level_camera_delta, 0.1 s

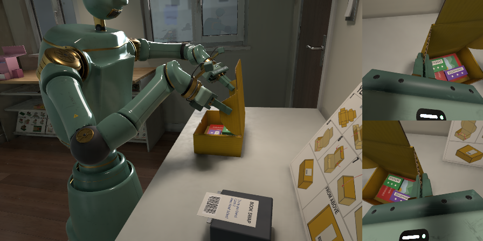R 126 269 745, 80 59 13, 20 -5 -98, 2. L 191 266 1001, 63 59 -51, -66 4 -75, 2. Base. Camera 440, -2 37 93, 100 6 0

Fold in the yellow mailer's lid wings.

R507503504501518494498 L505507494498481497498 B500500500
